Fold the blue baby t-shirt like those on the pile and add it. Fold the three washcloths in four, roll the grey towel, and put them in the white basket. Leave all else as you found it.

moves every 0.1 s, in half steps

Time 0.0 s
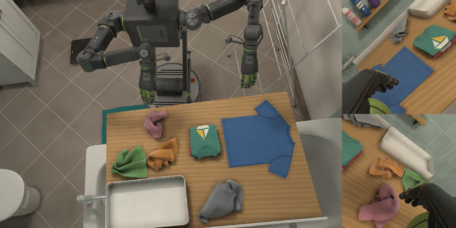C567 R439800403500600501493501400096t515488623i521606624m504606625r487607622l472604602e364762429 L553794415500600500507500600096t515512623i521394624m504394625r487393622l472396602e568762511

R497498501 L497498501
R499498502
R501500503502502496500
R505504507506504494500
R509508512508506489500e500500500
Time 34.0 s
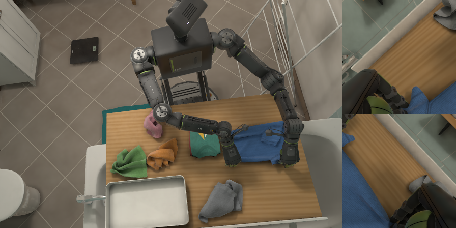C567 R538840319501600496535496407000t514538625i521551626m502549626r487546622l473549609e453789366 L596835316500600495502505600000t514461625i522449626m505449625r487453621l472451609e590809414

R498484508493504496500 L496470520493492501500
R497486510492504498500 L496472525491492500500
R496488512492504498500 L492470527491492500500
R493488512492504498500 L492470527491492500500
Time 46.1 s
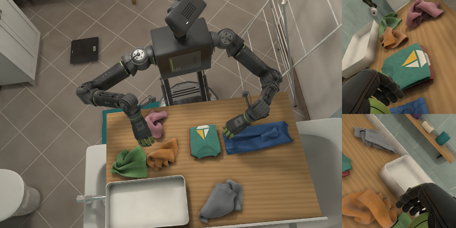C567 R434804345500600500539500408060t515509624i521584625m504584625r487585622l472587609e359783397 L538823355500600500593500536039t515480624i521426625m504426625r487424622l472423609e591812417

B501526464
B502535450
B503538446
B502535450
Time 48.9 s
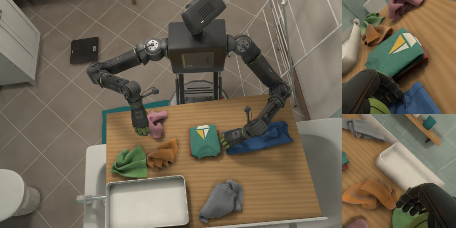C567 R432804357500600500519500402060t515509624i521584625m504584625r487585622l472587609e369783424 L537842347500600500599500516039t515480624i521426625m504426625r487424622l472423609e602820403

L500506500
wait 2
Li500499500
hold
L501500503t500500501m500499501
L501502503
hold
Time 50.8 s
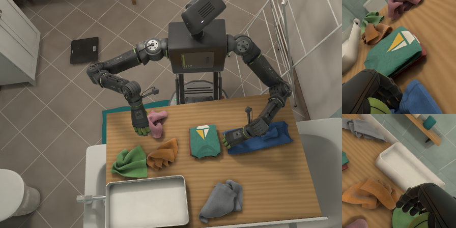C567 R432804357500600500519500402060t515509624i521584625m504584625r487585622l472587609e369783424 L538843347500600499599500516023t515473624i521435625m504436625r487436622l472432609e603820404

L510502503t500497500i500505500m500504500r500506500l500505500
Lt500497500i500505500m500504500r500506499l500506500
L507502504t500497500i500505500m500504500r500506499l500506500
L510502503t500496500i500505500m500504500r500506500l500506500
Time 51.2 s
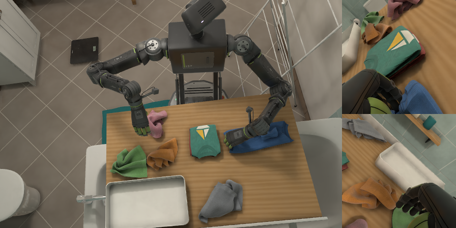C567 R432804357500600500519500402060t515509624i521584625m504584625r487585622l472587609e369783424 L539843347500600500599500516014t515469624i521440626m504441625r487443621l472439609e603820405

L510502503i500506500m500504501r500505500l501506500
L510502503t500496500i500506499m500504500r500505500l501506500
L507502504t500496500i500507499m500504500r500506500l500506500
Lt500495500i500507499m500505500r500506500l500506500
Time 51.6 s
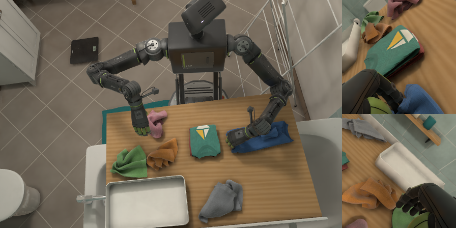C567 R432804357500600500519500402060t515509624i521584625m504584625r487585622l472587609e369783424 L540843347500600500599500516005t515466624i521446626m504446625r487449622l472446610e604820405

Lt500495500m500504500l500505500
Lt500493499i500507498m500505500
Lt500496499i500503499m500503500
Lt502482494i499511496m500504498
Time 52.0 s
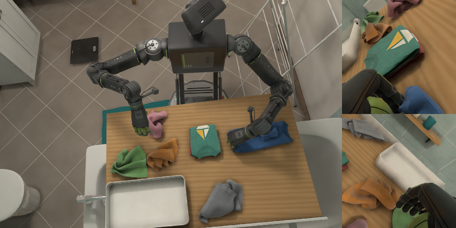C567 R432804357500600500519500402060t515509624i521584625m504584625r487585622l472587609e369783424 L541842347500600500599500516002t515466625i522447626m504450626r487453622l472451610e604820405

Lt504467486i498518492m501507495
Lt505458478i497524488m501510493
Lm501510494
hold
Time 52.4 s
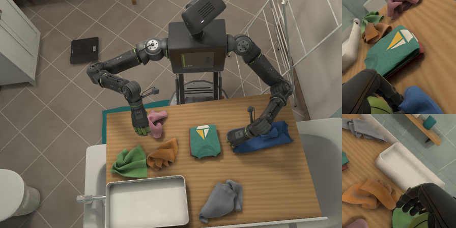C567 R432804357500600500519500402060t515509624i521584625m504584625r487585622l472587609e369783424 L541842347500600500599500516000t515463625i521447626m506449625r487453622l472451610e604820405

hold
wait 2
L503492504501500503500
L505480503
L508472502500500504500
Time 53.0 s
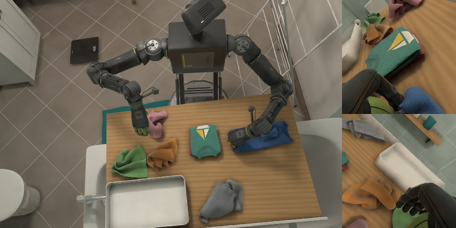C567 R432804357500600500519500402060t515509624i521584625m504584625r487585622l472587609e369783424 L541841347499600500599501516000t515463625i521447626m507449625r487453622l472451610e605819405

L508470502
L508470502498500504500
L510468503499500506500
L516468504499500506500
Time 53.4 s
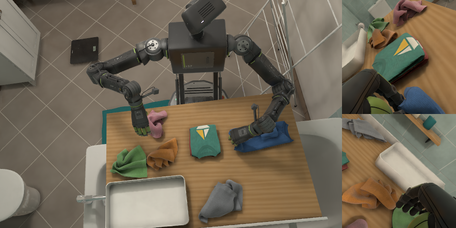C567 R432804357500600500519500402060t515509624i521584625m504584625r487585622l472587609e369783424 L543834347495600499599505516000t515463625i521447626m507449625r487453622l472451610e606817405

L520470504499500506500
L524470506498500508500
L527468505500500509500t505461479
L527468505500500509500
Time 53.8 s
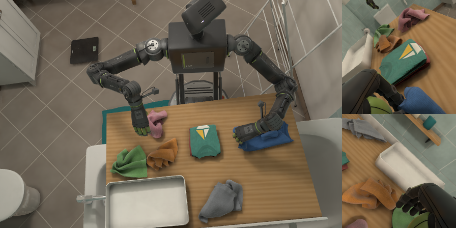C567 R432804357500600500519500402060t515509624i521584625m504584625r487585622l472587609e369783424 L547828348489599498598511516000t515463625i521447626m507449625r487453622l472451610e609815407

L525470504498500508500
L514482503
hold
hold
hold
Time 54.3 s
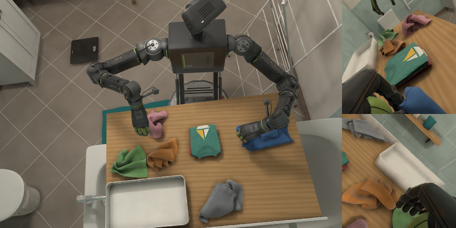C567 R432804357500600500519500402060t515509624i521584625m504584625r487585622l472587609e369783424 L550824348486599498598514515000t515463625i521447626m507449625r487453622l472451610e611814409

L501498503
hold
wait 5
L516490504499500506500
L531480505499500511500
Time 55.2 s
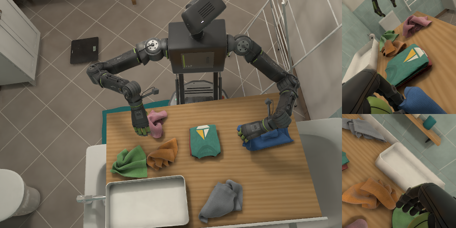C567 R432804357500600500519500402060t515509624i521584625m504584625r487585622l472587609e369783424 L553823348483598497597517516000t516463624i521447626m507449626r487453622l472451610e612814410

L537478507499500511500
L536480506499500511500
L536480506499500511500
L535484507500500509500
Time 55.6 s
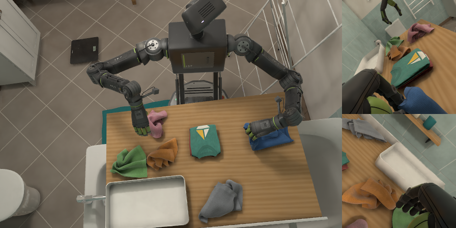C567 R432804357500600500519500402060t515509624i521584625m504584625r487585622l472587609e369783424 L559819349476597496596525515000t516463624i521447626m507449626r487453622l472451610e615813414

L537488507498500508500
L537490507498500508500
L539494507500500509500
L539496507499500511500
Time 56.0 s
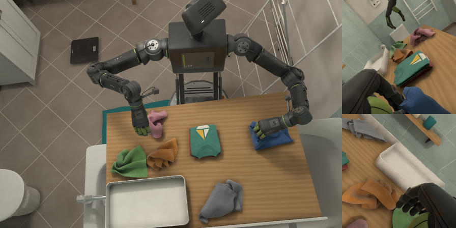C567 R432804357500600500519500402060t515509624i521584625m504584625r487585622l472587609e369783424 L569817351468595495593532515000t516462624i521447626m507449626r487453622l472451610e617812418

L539500507499500511500
L539502507498500508500
L539506507498500508500
L541510508500500509500
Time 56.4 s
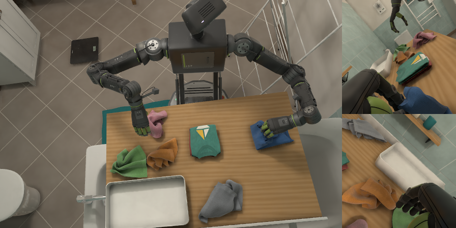C567 R432804357500600500519500402060t515509624i521584625m504584625r487585622l472587609e369783424 L577818352461592494591539514000t516462624i521447626m507448626r487453622l472451610e619812422

L541512508500500509500
L541516508499500506500
L539518507499500506500e508496515
L536518508498500508500
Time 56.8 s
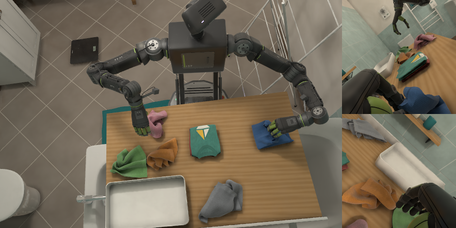C567 R432804357500600500519500402060t515509624i521584625m504584625r487585622l472587609e369783424 L586822353456589493588545514000t516462624i521447626m507448626r487453622l472451610e621813426

L532520508499500506500
L528522506499500506500
L527522505499500506500
L526524507500500504500
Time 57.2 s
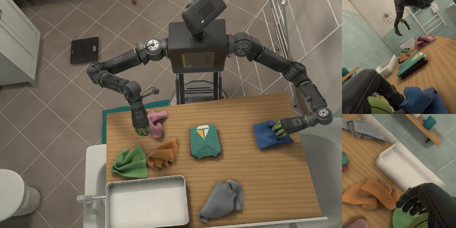C567 R432804357500600500519500402060t515509624i521584625m504584625r487585622l472587609e369783424 L592827354451587492586550514000t516462624i521446626m507448626r487453622l472451610e621814427

L524524506500500504500
L522522505499500506500
L512512504
hold
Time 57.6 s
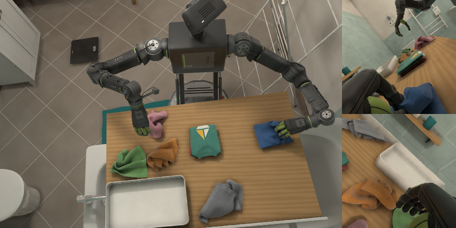C567 R432804357500600500519500402060t515509624i521584625m504584625r487585622l472587609e369783424 L596831355448585492584552514000t516462624i521446626m507448626r487453622l472451610e620815428

hold
L499496502
hold
hold
L499498502
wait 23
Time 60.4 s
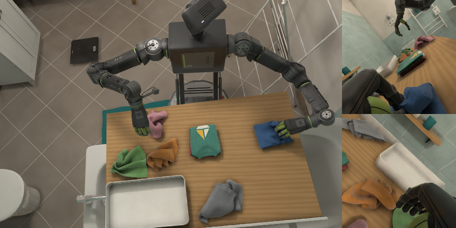C567 R432804357500600500519500402060t515509624i521584625m504584625r487585622l472587609e369783424 L596831355448585492584552514000t516462624i521446626m507448626r487453622l472451610e620815428

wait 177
L504502502
L510508503499500502500
L512512504
L511510501499500502500
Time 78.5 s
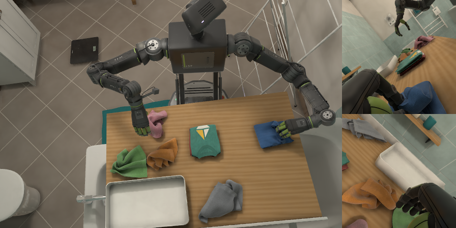C567 R432804357500600500519500402060t515509624i521584625m504584625r487585622l472587609e369783424 L598833355448585491584553514000t516462624i521446627m507448626r487453622l472451610e620816427

L511510501501500503500
L511510501
L510510503499500502500
L510510503
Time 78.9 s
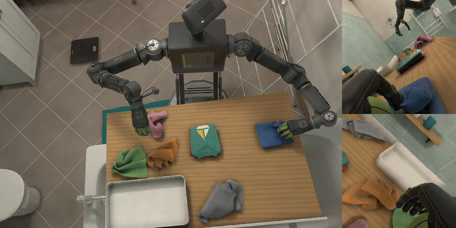C567 R432804357500600500519500402060t515509624i521584625m504584625r487585622l472587609e369783424 L600835355446584491583555514000t516462624i521446627m507448626r487453622l472451610e619816426

hold
L501500503
hold
hold
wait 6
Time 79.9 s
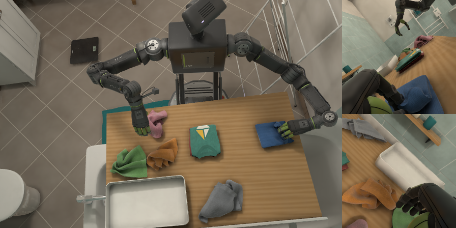C567 R432804357500600500519500402060t515509624i521584625m504584625r487585622l472587609e369783424 L601836355446584491583555513000t516462624i521446627m507448626r487453622l472451610e619816426

L502496501t504466482i498523489m498510494r500498500l500498500
Lt502484492i499507496m498499498r500492500l498490501
L502496501t500508499i500488499m498485499r498477501l498480501
L504494502t500520501i500481500m500481500r499476500l500479500
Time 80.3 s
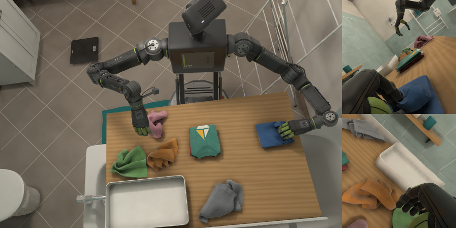C567 R432804357500600500519500402060t515509624i521584625m504584625r487585622l472587609e369783424 L602836355446584491583555514008t515463623i521440626m504440625r486439623l470437611e619816426

Lt500523501i500481498m500483500r501483500
L502494501501500498500t499516501i500488499m500489500r502491499l501492499
L502494501t500505500i500496499m500495500l501494499
L504494502i500500501
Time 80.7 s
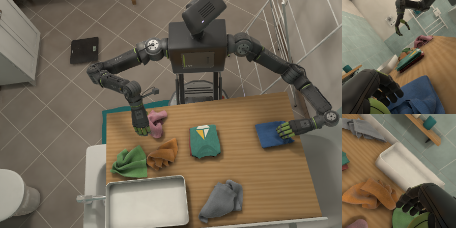C567 R432804357500600500519500402060t515509624i521584625m504584625r487585622l472587609e369783424 L603835355447584492583554514042t515482624i521425625m504426625r488425622l472425609e619815425

Lt500498500
L501496503499500497500i500501500
L503494504
L504494502
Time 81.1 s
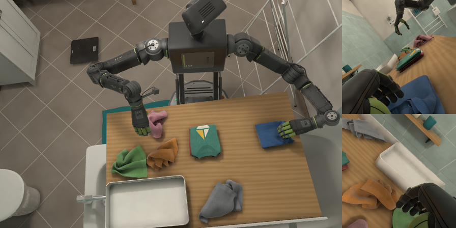C567 R432804357500600500519500402060t515509624i521584625m504584625r487585622l472587609e369783424 L604835355448585491584553514040t515481624i521426625m504426625r488425621l472423609e619815425

L510490503499496497500
L515488506501492494500
L519486508502490492500
L519488508501490494500
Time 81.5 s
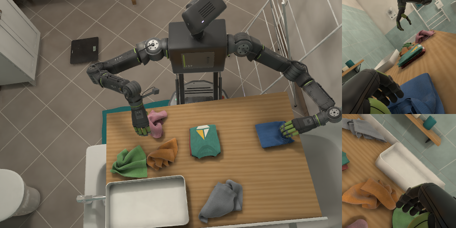C567 R432804357500600500519500402060t515509624i521584625m504584625r487585622l472587609e369783424 L607833356452587489585549519040t515481624i521426625m504426625r488425621l472423609e621813428

L520488506501490494500
L518488505502490492500
L518486505502490492500
L515486506502492492500
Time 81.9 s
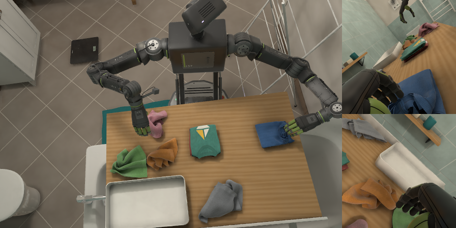C567 R432804357500600500519500402060t515509624i521584625m504584625r487585622l472587609e369783424 L612831357458590487586544526040t515481624i521426625m504426625r488425621l472423609e624810431

L504476505503494490500
L493464501503494486500
L487458500505496482500e514468512
L484458500505496482500
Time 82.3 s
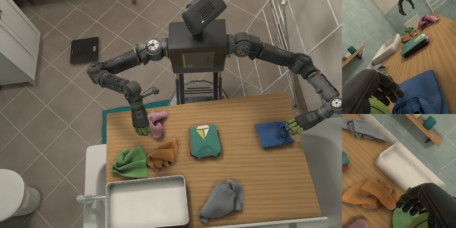C567 R432804357500600500519500402060t515509624i521584625m504584625r487585622l472587609e369783424 L611824357469594489589533531040t515481624i521426625m504426625r488425621l472423609e626805434

L484458500506496485500
L485460499505496487500
L491476500503498490500
hold
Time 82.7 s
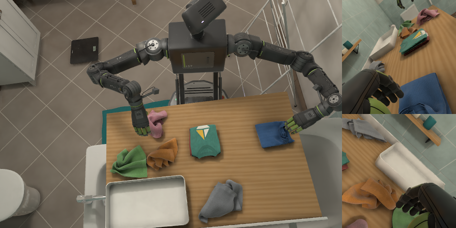C567 R432804357500600500519500402060t515509624i521584625m504584625r487585622l472587609e369783424 L609818357477597491591524534040t515481624i521426625m504426625r488425621l472423609e627801434

hold
hold
L496504500499502497500t500513500i500488500m500487500r500488500l500488500
L491510500502504492500t500523500i500478500m500479501r500479500l500480497
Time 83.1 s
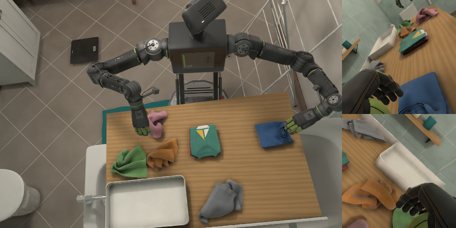C567 R432804357500600500519500402060t515509624i521584625m504584625r487585622l472587609e369783424 L609819356479597492592523533053t515487624i521419626m504419625r488418622l472415610e627801434

L488512498503506490500i500480500m500480500r500482500
L488510498502506492500r500489500
L490510497502506492500l500497499
L492512498503506490500t500501500
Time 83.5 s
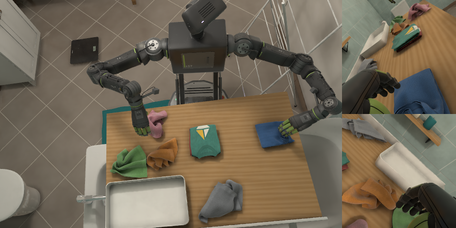C567 R432804357500600500519500402060t515509624i521584625m504584625r487585622l472587609e369783424 L607822356485599495594516529085t515503624i521403625m504403625r488403622l472403606e626802431

L489512499503506490500
L489512499502506492500
L489512499502504492500
L491512500501504489500
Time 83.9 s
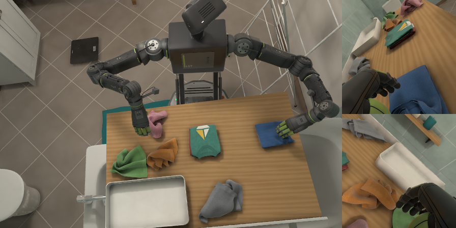C567 R432804357500600500519500402060t515509624i521584625m504584625r487585622l472587609e369783424 L605825355492600498596509526085t515504624i521403625m504403625r488403622l472402606e626803429

L491512500501506489500
L489512499502506492500
L489512499502506492500
L491512500502506492500
